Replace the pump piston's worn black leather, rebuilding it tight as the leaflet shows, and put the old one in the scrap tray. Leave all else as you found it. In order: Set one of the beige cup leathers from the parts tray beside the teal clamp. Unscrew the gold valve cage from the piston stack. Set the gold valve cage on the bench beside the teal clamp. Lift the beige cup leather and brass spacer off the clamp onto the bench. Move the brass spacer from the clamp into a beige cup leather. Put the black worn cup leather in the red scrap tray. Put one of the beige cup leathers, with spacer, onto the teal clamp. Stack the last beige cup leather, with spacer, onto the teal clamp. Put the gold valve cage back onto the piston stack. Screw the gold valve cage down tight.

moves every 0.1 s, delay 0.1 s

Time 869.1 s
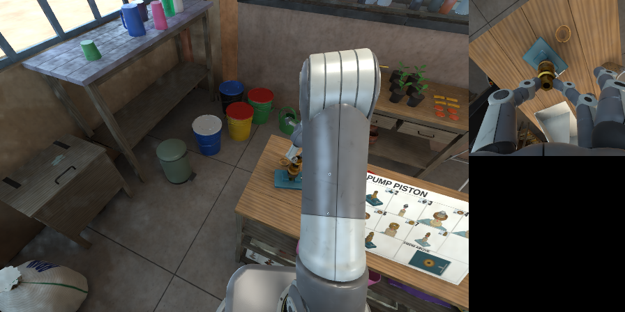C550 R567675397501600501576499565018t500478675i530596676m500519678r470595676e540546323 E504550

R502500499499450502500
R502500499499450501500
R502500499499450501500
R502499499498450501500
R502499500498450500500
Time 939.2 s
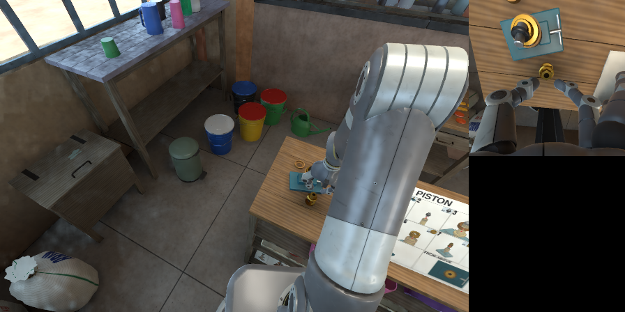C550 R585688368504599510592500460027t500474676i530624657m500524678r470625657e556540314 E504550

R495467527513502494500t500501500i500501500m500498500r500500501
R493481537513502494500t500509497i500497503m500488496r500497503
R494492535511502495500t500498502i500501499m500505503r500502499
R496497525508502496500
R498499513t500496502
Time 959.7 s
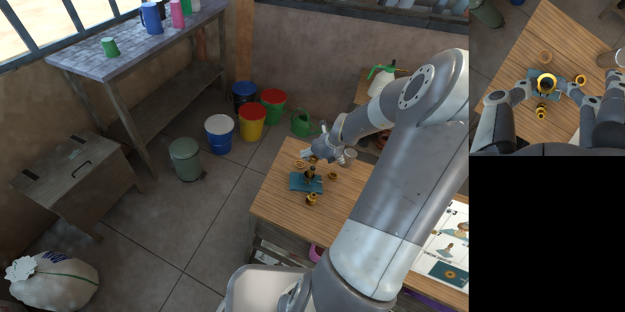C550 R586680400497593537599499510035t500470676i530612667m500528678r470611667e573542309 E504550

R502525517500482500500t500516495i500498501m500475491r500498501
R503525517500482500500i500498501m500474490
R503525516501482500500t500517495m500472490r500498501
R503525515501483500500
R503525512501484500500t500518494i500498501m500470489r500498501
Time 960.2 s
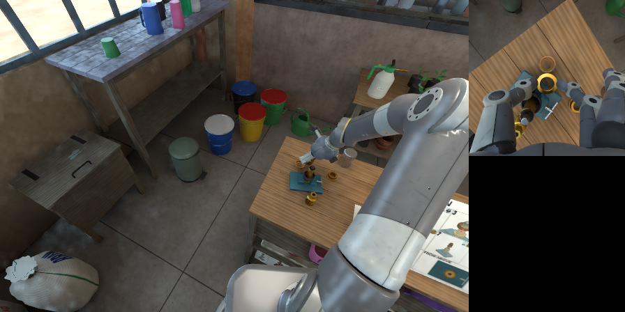C550 R587694409485593533590499544034t500471675i530608669m500528678r470608669e588558318 E504550

R502523509501485500500
R501513505500491500500t500520493i500498502m500469487r500498502
R501503501500498500500t500521493i500498502m500468487r500498502
Ri500497502m500466486r500497502
Rt500522492i500498501
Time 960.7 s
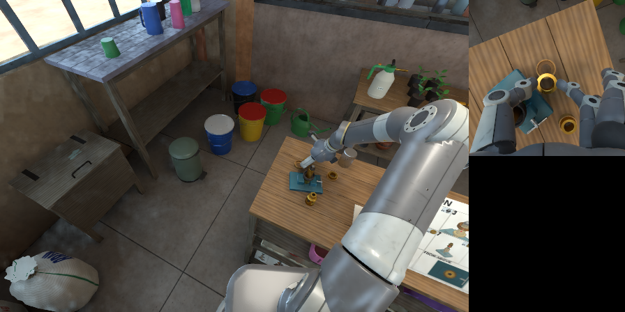C550 R588703413478593529578499562034t500471675i530606671m500528678r470606671e596570322 E504550

R499499501t500523492i500498501m500464485r500498501
R494499507500500501500
R489498513t500524491i500498501m500462483r500498501
R489503513
R491508510t500526490i500497501m500461482r500497501
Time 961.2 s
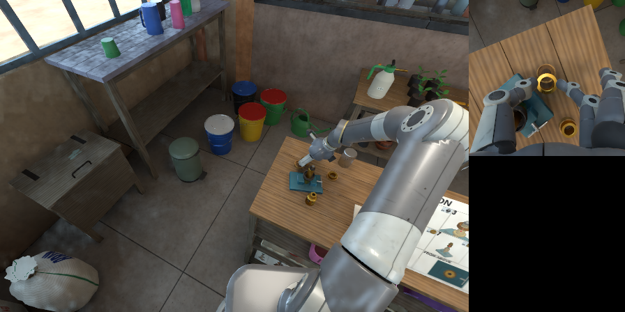C550 R585703416477593530579500562034t500471675i530603672m500528678r470603672e594570324 E504550

R495512505i500497501m500460481r500497501
R499513502t500527489m500459480r500498501
R500512500t500528489i500498501m500458479r500498501
R500510499i500498501m500457479
R500508499t500529488m500456478r500498501
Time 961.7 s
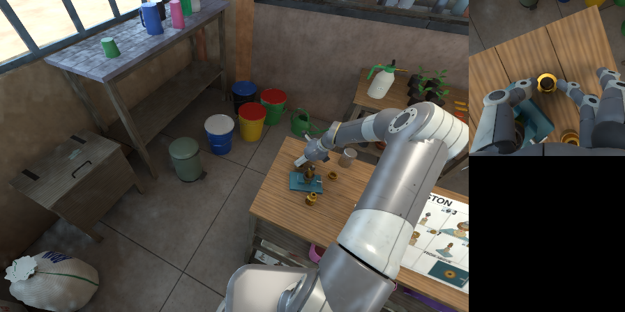C550 R583709419477593529579500562034t500471675i530600674m500528678r470599674e593575328 E504550

R500507499i500498501m500455477r500498501
R500504500
Rt500530487i500497501m500453476r500497501
hold
hold
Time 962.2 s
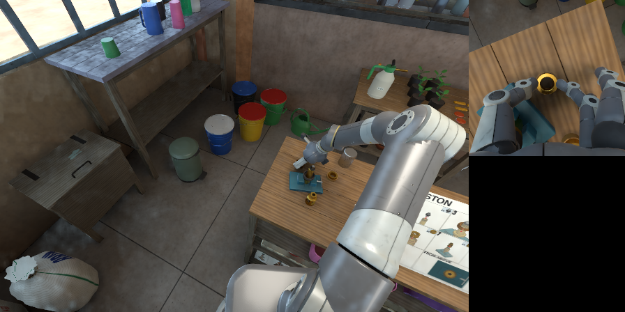C550 R583712419477593530579500562033t500471675i530597675m500528678r470597675e594577329 E504550

Rt500516495m500474491
Rt500499500i500502500m500499500r500502500
Rt500498500m500501500
Rt500498500m500502500
Rt500497500m500503500
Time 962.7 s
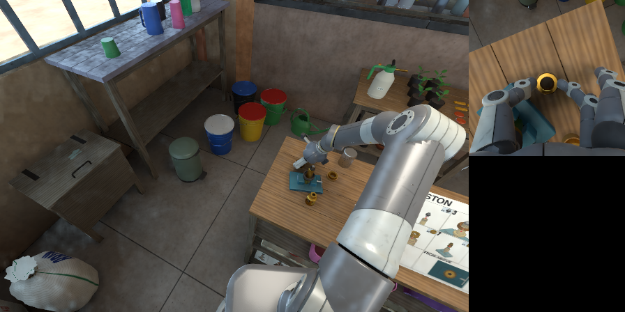C550 R583712419477593530579500562038t500469675i530597675m500530678r470597675e594577329 E504550

Rt500494500i500507496m500505500r500507496
Rt500494500i500516491r500516491
Rt500496500i500519488r500518489
Ri500516489r500516489
Ri500512491r500512491
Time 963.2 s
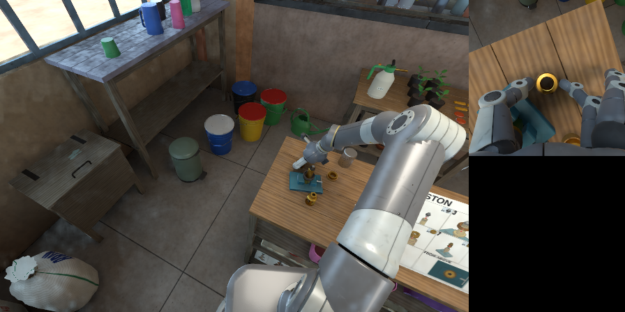C550 R583712419477593530579500562049t500463676i530614666m500535678r470613666e594577329 E504550

R500495500500501500500t500496500i500508493m500504499r500509493
R500484500500502500500
R500476499500506500500t500496500i500502498m500504500
R499473497500513500500i500505496r500501499
R499473494500517501500i500505496
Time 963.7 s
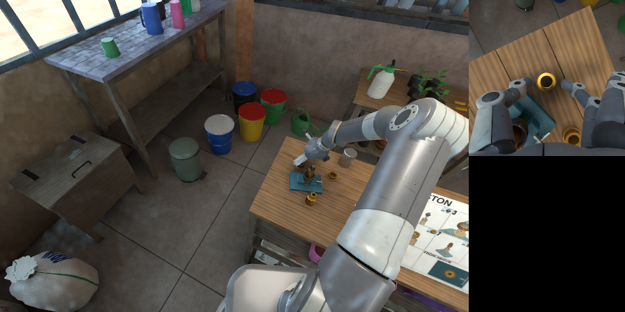C550 R583705419479593532583500555057t500459676i530621661m500539678r470624658e592572327 E504550

R499474490500518501500
R500476486501518500500
R501479481501518500500i500501499
R501482478500518500500r500502498
R501484477500518500500
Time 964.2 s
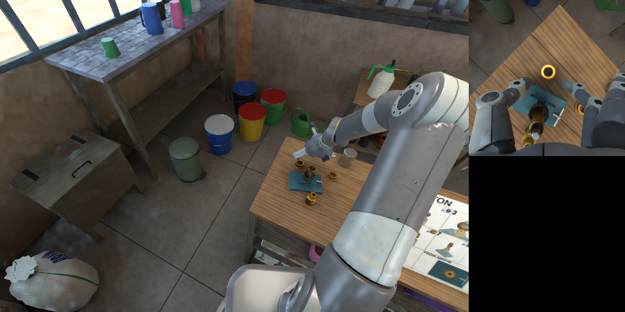C550 R583691411491592538597500523058t500458676i530623658m500540678r470623658e581555320 E504550

R500484477500518500500
R500484477500518500500
R500484477500518500500
R501484477500518500500
R501486479500517499500
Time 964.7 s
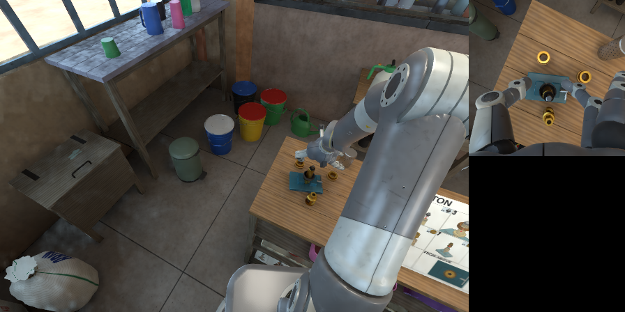C550 R584682398505591540599501487058t500458676i530623658m500540678r470623659e566542313 E504550

R500488482500514499500
R500492489500509500500
R501497495499504500500
hold
hold
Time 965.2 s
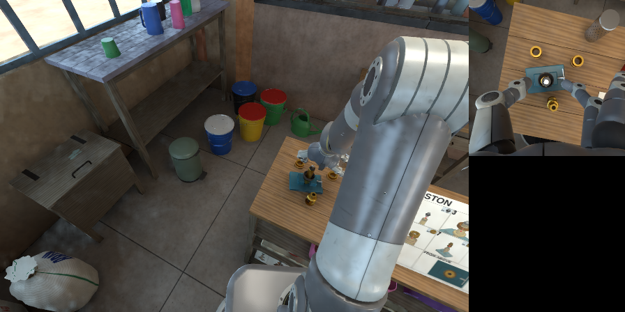C550 R585677392512591539595501469058t500458676i530623658m500540678r470623659e554536308 E504550

hold
R500505500
R500511501
R500519501
R499524500
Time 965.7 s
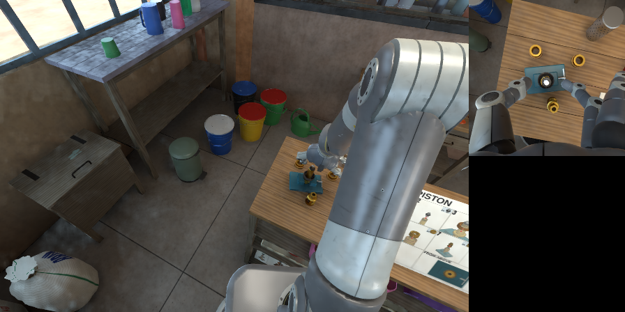C550 R585681392512591538595500469058t500458676i530623658m500540678r470623659e555537310 E504550

R500526499
R500526500
R500526500
R500524500
R501518500
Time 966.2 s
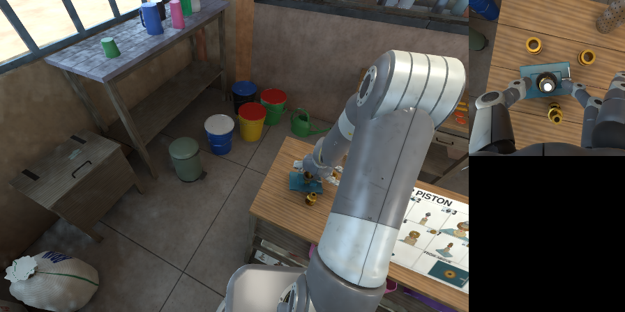C550 R584696392512592538595500469058t500458676i530623658m500540678r470623659e561545319 E504550

R500512500
R500506499
hold
hold
Rt500504500m500496500r500502498
Rt500511500m500488500
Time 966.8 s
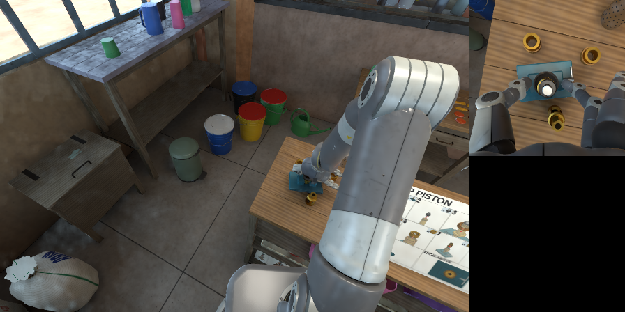C550 R585700392512591539595500469058t500458676i530623658m500540678r470623659e564549322 E504550

Rt500512500m500488500
Rt500503500i500501499m500495499r500502498
Rt500513496i500499501m500479493r500499500
R500500500t500524492i500495504m500462484r500497503
Rt500530489i500492507m500455479r500494505
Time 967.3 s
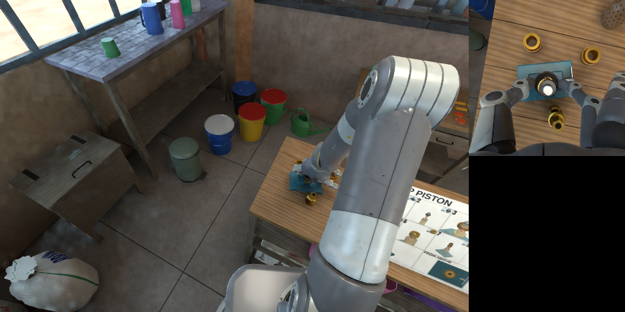C550 R585700392512591539595500469044t500465676i530623659m500532678r470620661e564549322 E504550

Ri500492506r500494505
Rt500531488i500492506m500454478r500493505
Ri500492506r500494504
Ri500492505r500495503
R500498500i500495503r500494504
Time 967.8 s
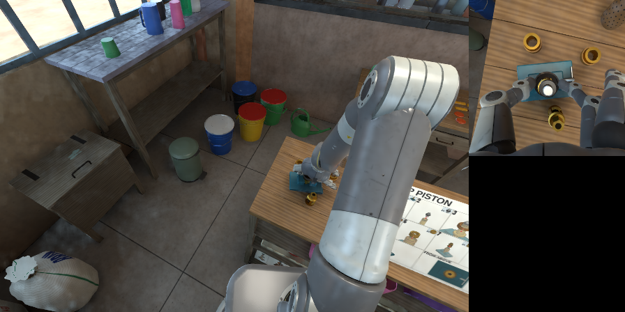C550 R584700392512591539595500469042t500466675i530611668m500531677r470610668e564549322 E504550

R500490500r500494504
R500480500i500496502r500495503
R500472499i500495503r500498501
R500469500
R500468500i500496502r500499500
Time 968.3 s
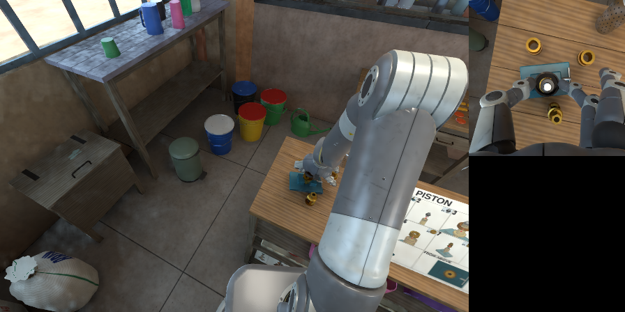C550 R584692392512591539595500469042t500466675i530603673m500532677r470603673e561544317 E504550

R501467500
R502463500499499500500r500497501
R506459500497499500500i500498501r500496502e486485477
R521464498496499500500r500495502
R538473495496499500500
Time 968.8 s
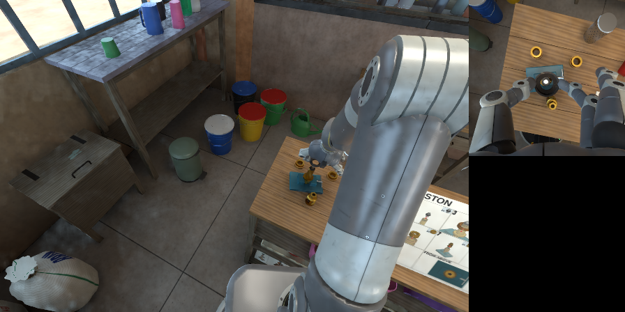C550 R586672392512592538595500470042t500466675i530599675m500532677r470600674e552534305 E504550

R549484494496499500500i500499500r500496501
R552493493496499500500
R552503492496499500500
R552509493497499500500i500498501
R552511493497499500500
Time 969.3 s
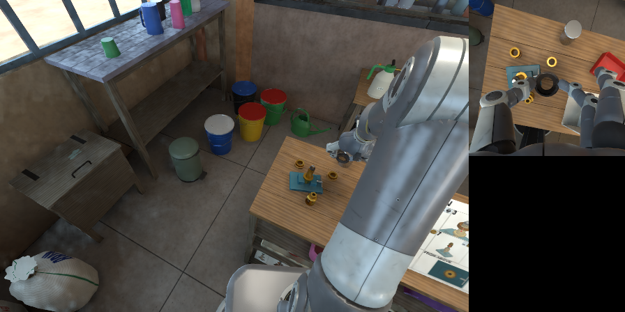C550 R611665388511595531596498472042t500466675i530597675m500532677r470594676e562535304 E504550

R551512492496499500500
R550512492496499500500
R551512493497499499500
R551512493497499499500
R551513492497499500500
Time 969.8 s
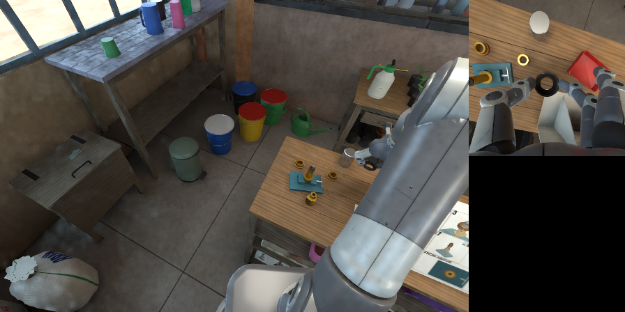C550 R639671384510596524597496475042t500466675i530595676m500532677r470594676e578545310 E504550

R550515493497499500500e532525506
R549517493497499499500
R548521493497499499500
R545525494497499499500
R543529494497499499500
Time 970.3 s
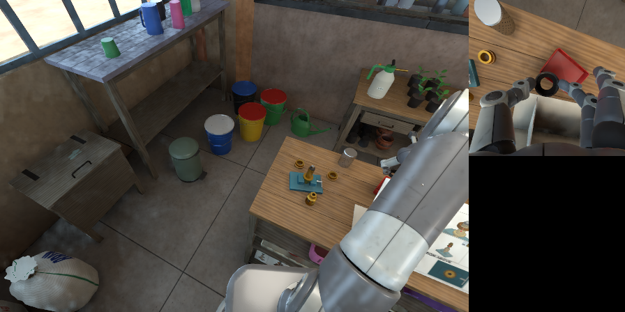C550 R667681380509598518597495478042t500466675i530595676m500532677r470594676e595560315 E504550

R540530494497499499500
R532527495497500499500
R523522497498500499500
R512512499
R503504499
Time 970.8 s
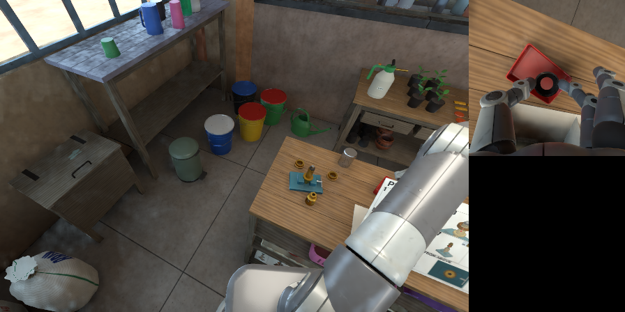C550 R686696376509599512598493479042t500466675i530595676m500532677r470594676e608581319 E504550

hold
hold
hold
hold
R494503497500502500500
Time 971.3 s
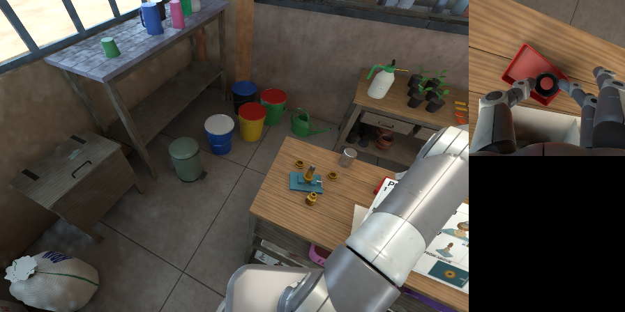C550 R687697376510599512598493479042t500466675i530595676m500532677r470594676e608582319 E504550

R489508494500505500500
R492516496500507500500
R498522498500507500500
R500526500
R500524500
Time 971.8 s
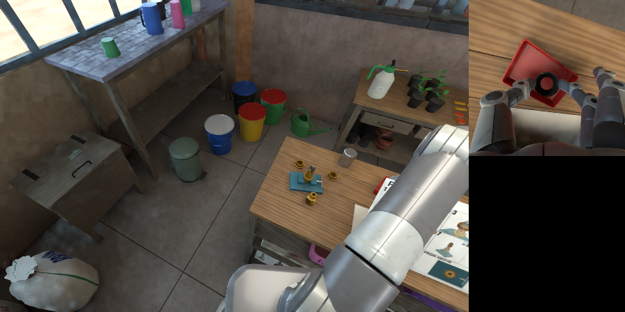C550 R684704375511599511595493470042t500466675i530595676m500532677r470594676e607583320 E504550

R499517500
R500511500
R500505500
hold
hold
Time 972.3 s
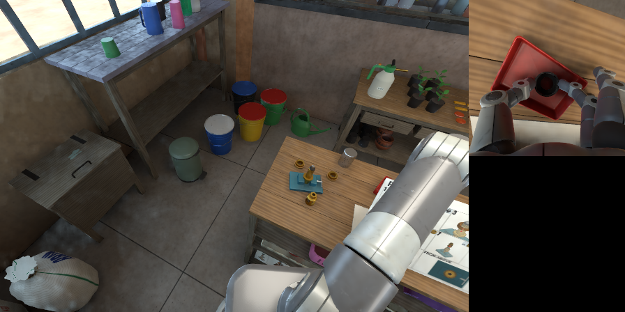C550 R684712375511599511595493470042t500466675i530595676m500532677r470594676e609588321 E504550

R500500500
Rt500523492m500464486
Rt500508498m500487497
Rt500499500m500501500
Rt500498500m500502500
Rt500497500m500502500
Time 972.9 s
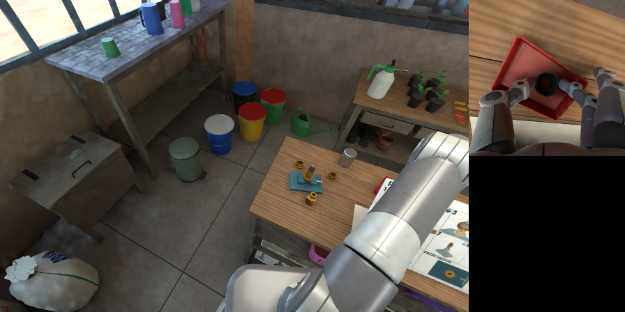C550 R684712375511599511595493470046t500465675i530595676m500534678r470594676e609588321 E504550

Rt500497500m500502500
Rt500497500i500502499r500502499
Rt500498500i500507497m500502500r500507497
R500498500i500517491r500518490
R500489500t500499501i500520487r500520488
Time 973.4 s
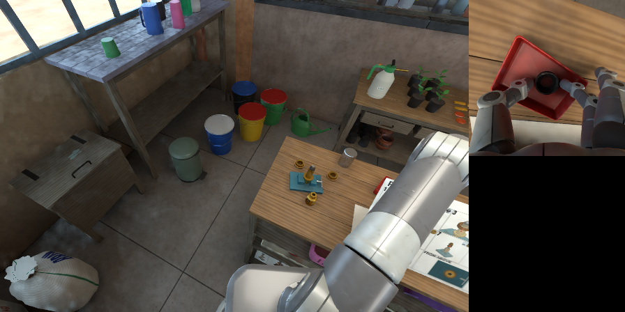C550 R684712375511599511595493470052t500462675i530600674m500537678r470599674e609588321 E504550

R499479500t500497501i500517488m500503500r500519488
R499470500500499500500i500513490r500513491
R499464501500497501500i500508493m500502500r500507494
R493458503499494501500i500504496r500503497
R486455506498492501500i500502498r500504496
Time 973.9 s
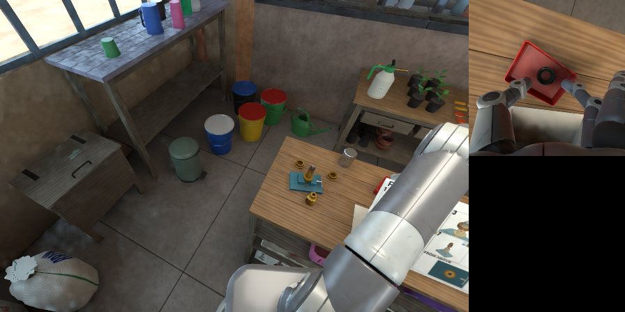C550 R684697375510599512596493473057t500459676i530622660m500539678r470621661e606580320 E504550

R473458512498491502500i500505496r500505496
R463465517498490502500
R457475520498490501500
R453484521498490501500i500501499e479482503
R451494522498490502500
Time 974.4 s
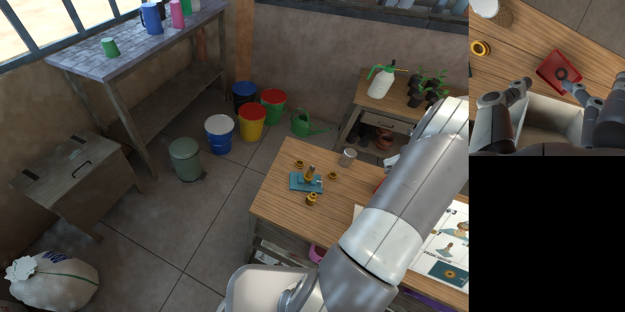C550 R665679383507599510599494491057t500459676i530625657m500539678r470624657e595565319 E504550

R451501522497490502500
R451506522497490501500
R450509522498490501500
R450509522498490501500
R451509522498490501500
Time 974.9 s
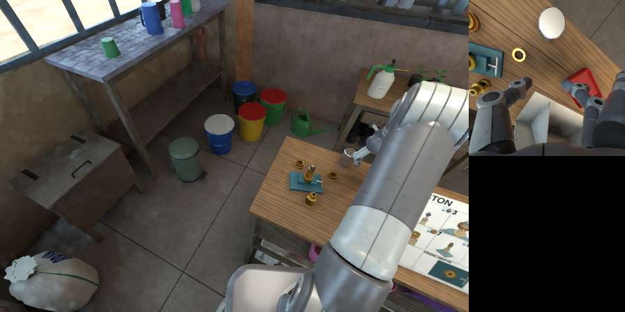C550 R638680395503600507599496511057t500459676i530625657m500539678r470625657e584560323 E504550

R451509522498490501500
R451510521498490501500
R451512521499490501500
R452515521499490501500
R454519521498491500500
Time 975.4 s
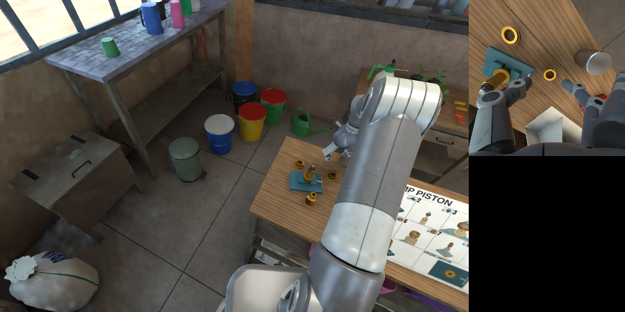C550 R611686407501600505595498530057t500459676i530625657m500539678r470625657e573561330 E504550

R455522521498491500500
R457527519498490500500
R460529517499490500500
R468528514499492500500
R477523510499494500500
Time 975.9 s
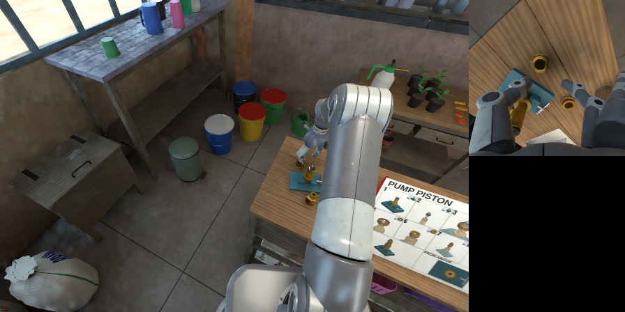C550 R587700417500600501588499547057t500459676i530625657m500539678r470625657e564571340 E504550

R488512506
R496503502
hold
hold
R501503500
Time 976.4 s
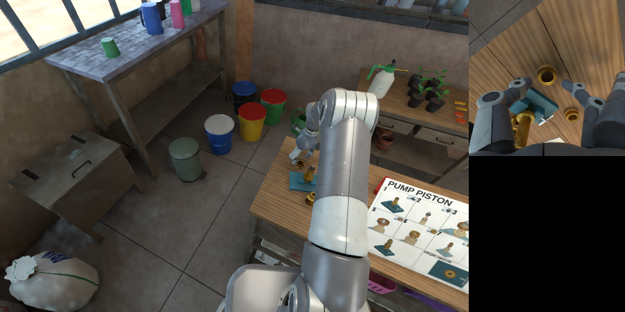C550 R582705420500600500587500550057t500459676i530625657m500539678r470625657e561576344 E504550

R501508500
R501515500
R500521500
R500518500
R500512499
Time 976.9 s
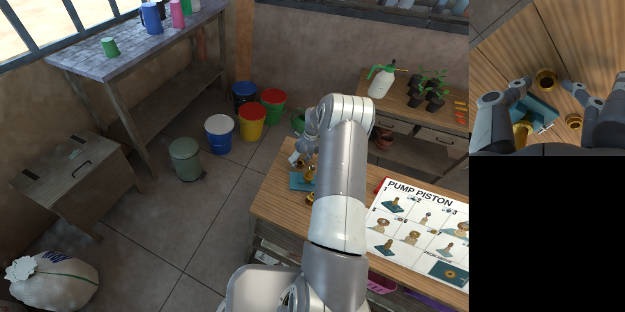C550 R583712419500600500587500550057t500459676i530625657m500539678r470625657e562580345 E504550

R500505500501499500500
hold
hold
Rt500504500m500496500
Rt500512500m500488500
Rt500512500
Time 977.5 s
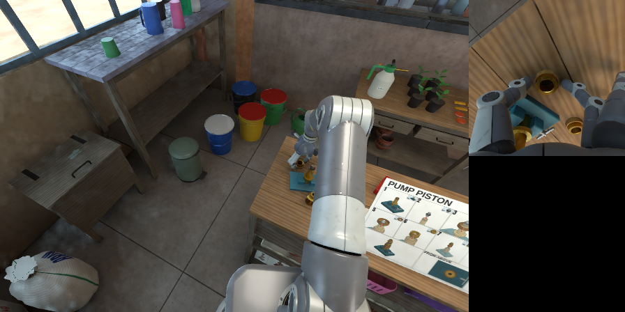C550 R583714420500600500586500551057t500459676i530625657m500539678r470625657e563582346 E504550

Rt500507499i500499501m500491498r500499501
Rt500516495i500496504m500475491r500496503
Rt500527490i500493506m500459482r500493506
Rt500531488i500491507m500456480r500493506
Rt500533488i500491507m500454479r500492506
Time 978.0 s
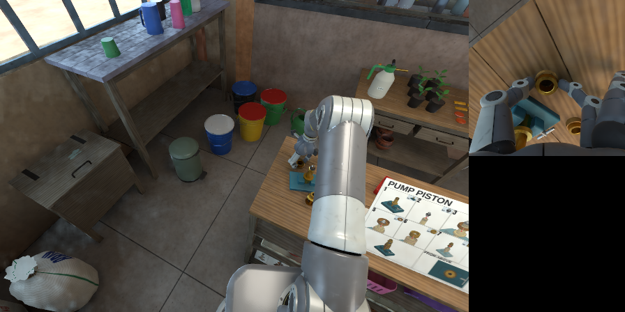C550 R582714420500600500586500551043t500465676i530620661m500531677r470621660e563582346 E504550

Rt500532488i500494504r500492506
Ri500497502r500492506
Rr500492505
R501499500
R501489500500499500500
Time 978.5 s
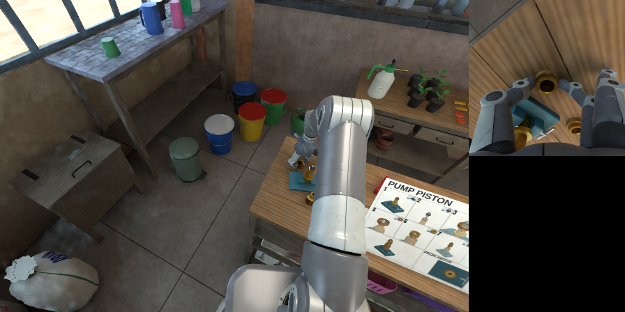C550 R583714420500600500586500551042t500466675i530606672m500532677r470609670e563582346 E504550

R500476500500496500500r500495503e503484492
R500462498500490500500i500502498r500494503
R500455494500484500500
R501453490500482500500
R501455483500481500500r500496502
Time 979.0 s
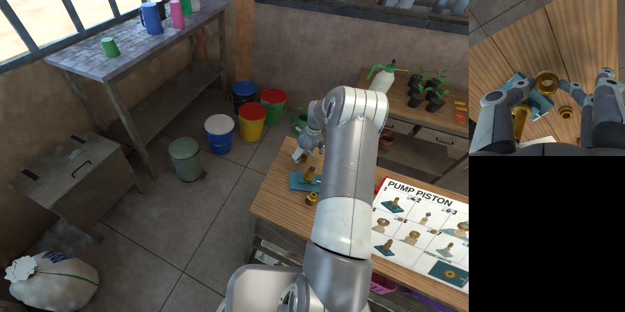C550 R583700418500600501578500563042t500466675i530603673m500532677r470600674e564572341 E504550

R502459475499481500500
R503464469499482500500
R503470463499482500500
R503476460499482500500
R503488466499484500500
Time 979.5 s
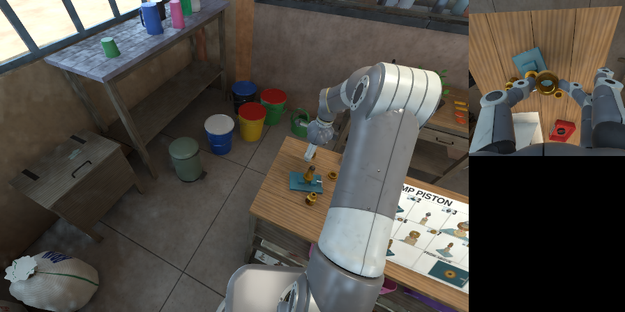C550 R584679404500600501551499586042t500466675i530602674m500532677r470596676e565552325 E504550

R502500475499488501500
R501504487498493501500
hold
hold
R499505499
